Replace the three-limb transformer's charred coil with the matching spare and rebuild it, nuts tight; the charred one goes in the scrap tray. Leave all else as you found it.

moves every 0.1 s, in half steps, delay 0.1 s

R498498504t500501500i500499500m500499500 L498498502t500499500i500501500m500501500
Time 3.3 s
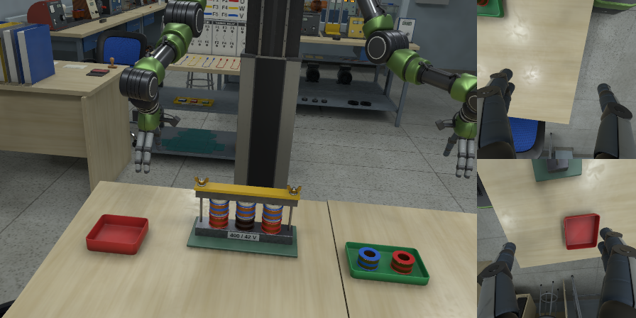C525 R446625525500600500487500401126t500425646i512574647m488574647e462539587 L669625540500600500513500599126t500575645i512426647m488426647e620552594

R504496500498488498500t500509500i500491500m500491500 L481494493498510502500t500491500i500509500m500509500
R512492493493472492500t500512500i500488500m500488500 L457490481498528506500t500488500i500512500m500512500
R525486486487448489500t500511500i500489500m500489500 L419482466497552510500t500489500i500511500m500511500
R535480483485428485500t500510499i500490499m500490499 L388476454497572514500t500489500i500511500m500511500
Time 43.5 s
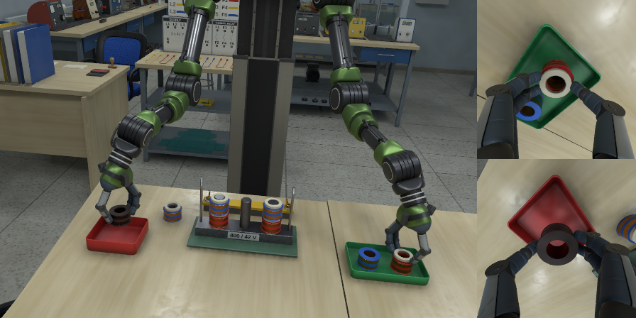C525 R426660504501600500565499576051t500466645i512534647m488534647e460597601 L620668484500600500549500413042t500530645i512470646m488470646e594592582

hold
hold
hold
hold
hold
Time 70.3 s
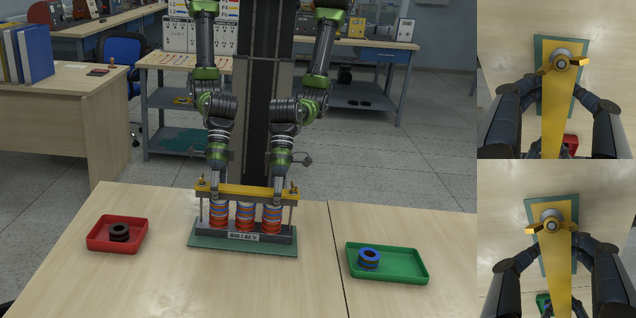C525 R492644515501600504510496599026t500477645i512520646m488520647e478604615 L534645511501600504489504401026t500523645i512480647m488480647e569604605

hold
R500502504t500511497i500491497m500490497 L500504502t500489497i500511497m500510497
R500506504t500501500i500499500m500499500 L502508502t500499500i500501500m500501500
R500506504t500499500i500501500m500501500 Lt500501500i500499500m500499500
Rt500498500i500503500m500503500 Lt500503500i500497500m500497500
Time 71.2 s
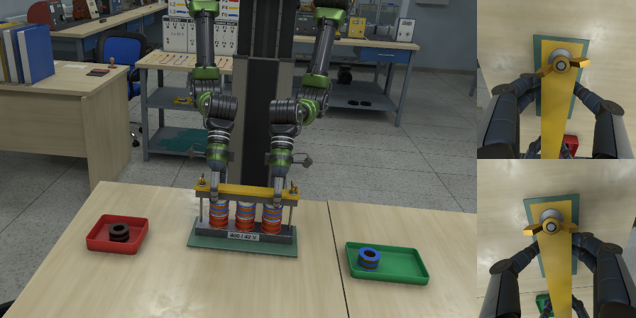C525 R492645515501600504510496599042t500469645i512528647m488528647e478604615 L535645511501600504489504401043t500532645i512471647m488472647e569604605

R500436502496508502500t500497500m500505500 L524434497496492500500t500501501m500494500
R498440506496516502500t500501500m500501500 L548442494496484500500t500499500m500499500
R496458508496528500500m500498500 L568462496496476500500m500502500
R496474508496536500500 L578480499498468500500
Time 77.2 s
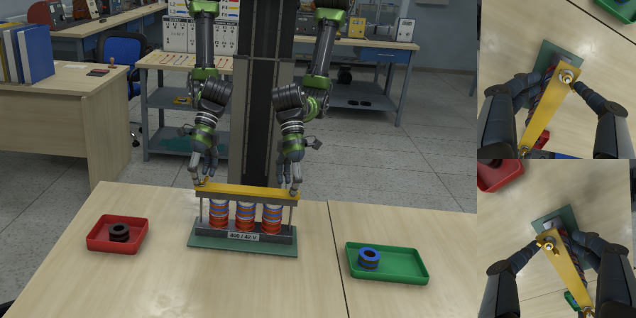C525 R481635522501600500543500590050t500465646i512532647m488532647e476606620 L539635515500600500524500403052t500537646i512468646m488467647e569605608

R540498553 L518498565t500498500
R565498522t500502500 L550500544t500496499
R565500480t500504500 L566502506t500495499
R552500450t500505500 L565502472t500495499
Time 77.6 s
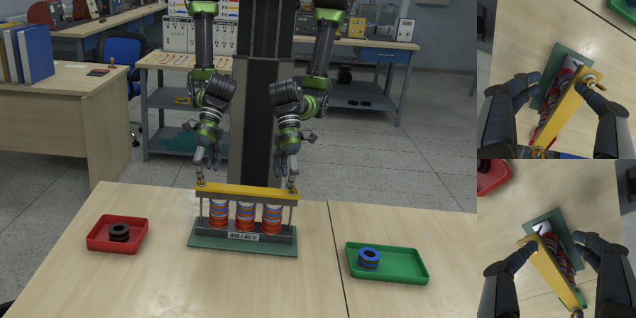C525 R487635528500600500544500590051t500463646i512532647m488532647e478607624 L543635523500600500524500403050t500535645i512468646m488467647e572607615

R520500435t500505499 L540502445t500497500
R484498437 L510500434
R457498462t500499500 L478500445t500502501
R446498488 L457498469t500504501
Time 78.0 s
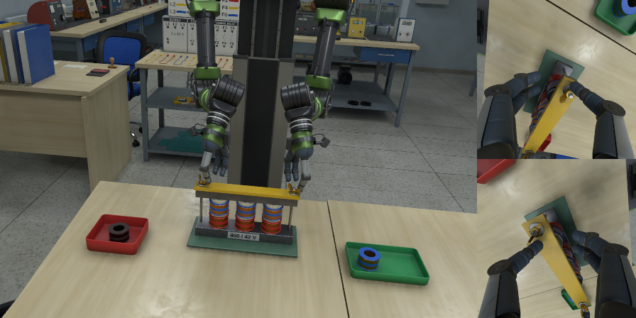C525 R488635518500600500543500590044t500470645i512532647m488532647e479604615 L547636514500600500524500403045t500530645i512468646m488467647e572605609

R451500516t500496501 L450498496
R461498529 L454496514t500504501
R473498535t500496501 L465496523t500502500
R483498535t500497500 L473498527
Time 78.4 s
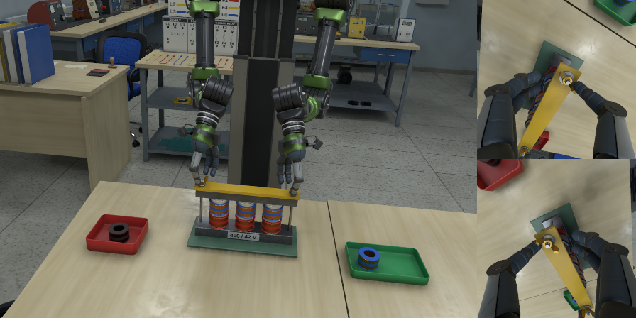C525 R483634520501600499542500591050t500465646i512532647m488532647e477605618 L542635514500600500525500403052t500537646i512468646m488467647e569604607

R487500530 L479498525
R489502528t500503499 L483498523t500493499
Rt500507499 Lt500490499
Rt500509499 L487498516t500487499
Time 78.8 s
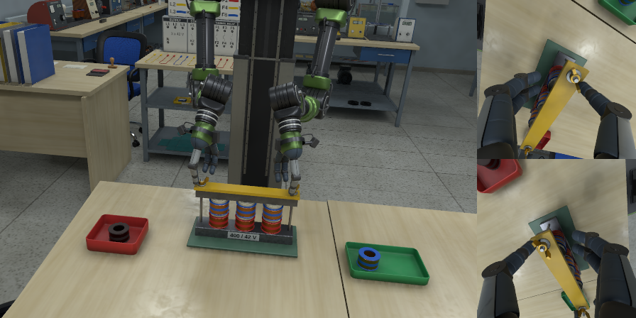C525 R482635523501600499542500591056t500458646i512532647m488532647e476606621 L540636516500600500526500403058t500543646i512468646m488467647e569605609

Rt500511499 Lt500485499
R492500514t500513499 Lt500483498
Rt500515499 Lt500481498
Rt500516499 Lt500480498
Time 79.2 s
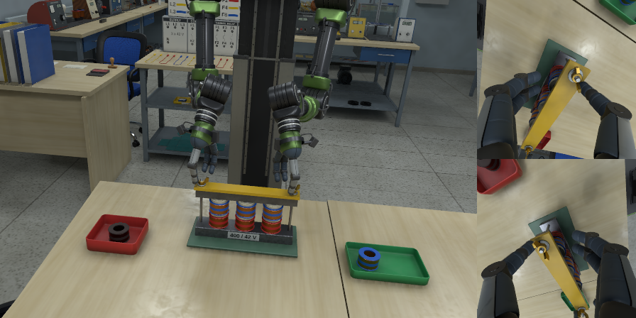C525 R482634523501600499542501591056t500459646i512532647m488532647e476606622 L540636516500600500526500403058t500542646i512468646m488467647e569605609

Rt500518498 Lt500478497
Rt500518498 Lt500477496
Rt500512498i500506500m500506500 L488498512t500484497i500493500m500494500
R496500500t500505499i500511500m500511500 L500498500t500491498i500489500m500490500
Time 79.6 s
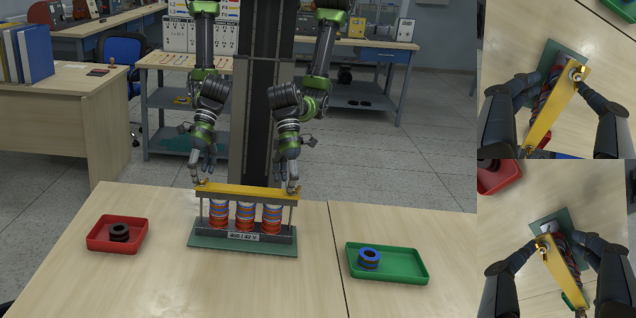C525 R481634523501600499542501591053t500463646i512533647m488533647e476606622 L540636516500600500525500403054t500538646i512467646m488467647e569605609

R499500482t500503499 L511496486t500492498m500490500
R501484476t500502499 L517482479t500494499
R503464476t500500499 L517464477t500497499
R502444488t500494500 L520444489t500501500
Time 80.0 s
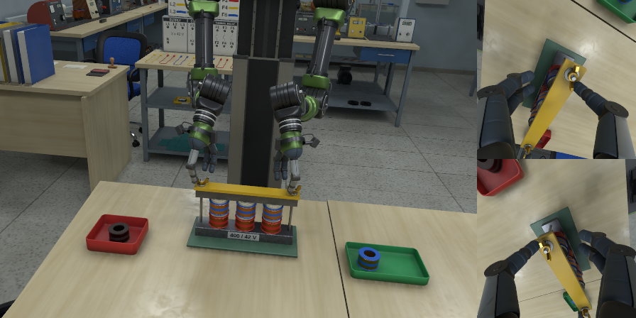C525 R481632521500600500543500590061t500465645i512542647m488542647e477605617 L541633514500600500524500403058t500533645i512458646m488457647e569604606

R498430504t500492500 L524430505t500508501
R491416526 L535416527t500510501
R484406547t500496500 L546404544t500509501
R480410553 L546410550t500505500
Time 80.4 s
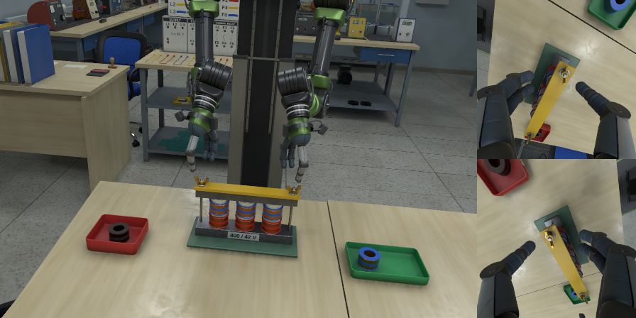C525 R480620523500600500543500590068t500457645i512543647m488543647e477604615 L546621516500600500524500403067t500542646i512457646m488457647e570604605

R482424549 L542422547
R487450532 L527450533
R493474518 L517474517
L506490506
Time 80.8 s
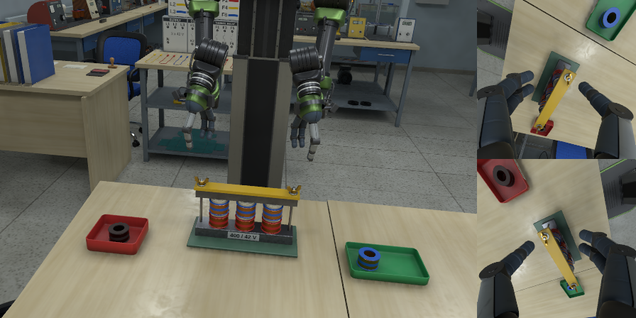C525 R478610529500600500543500590069t500456645i512543647m488543647e476604615 L552611522500600500524500403069t500544645i512457646m488457647e571604606

hold
hold
hold
R500498502
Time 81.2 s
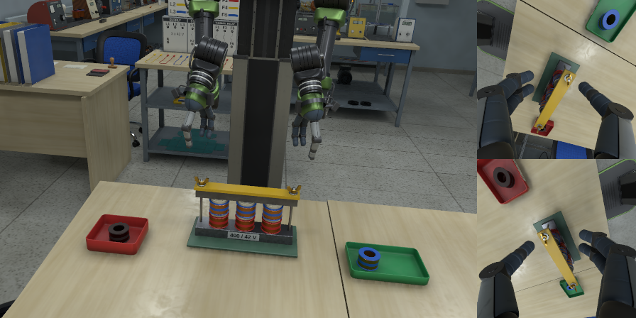C525 R478610529500600500543500590069t500456645i512543647m488543647e476604615 L552611521500600500524500403069t500544645i512457646m488457647e571604606

hold
hold
hold
hold
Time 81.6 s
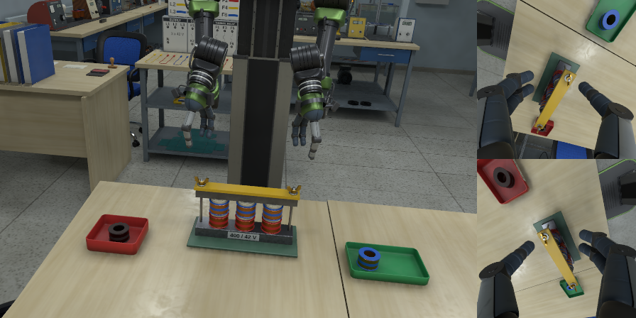C525 R478610529500600500543500590069t500456645i512543647m488543647e476604615 L552611521500600500524500403069t500544645i512457646m488457647e571604606

hold
hold
hold
hold
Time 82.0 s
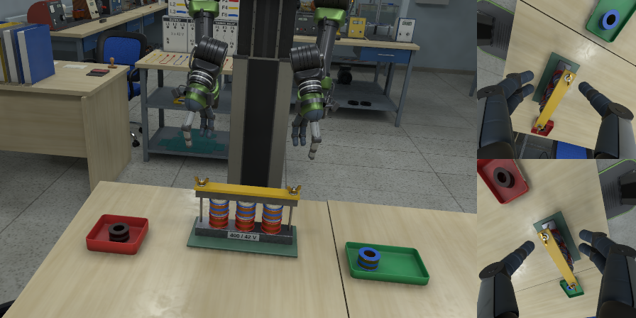C525 R478610529500600500543500590069t500456645i512543647m488543647e476604615 L552611521500600500524500403069t500544645i512457646m488457647e571604606

done
